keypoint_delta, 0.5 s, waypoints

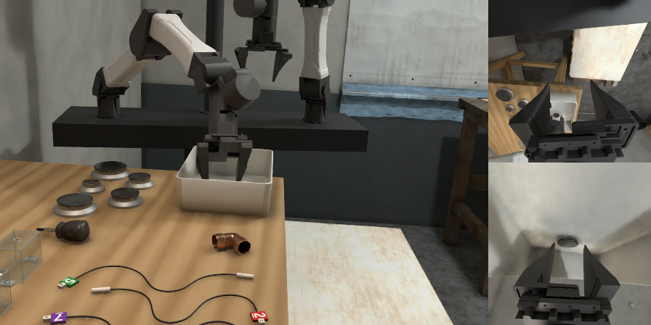R -27 361 988, 6 78 -62, 100 0 9, 53. L 44 173 1334, -1 100 -2, 99 2 12, 75. Camera 384, 1 29 96, 100 -5 0

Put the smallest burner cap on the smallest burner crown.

R500506500 L500500500
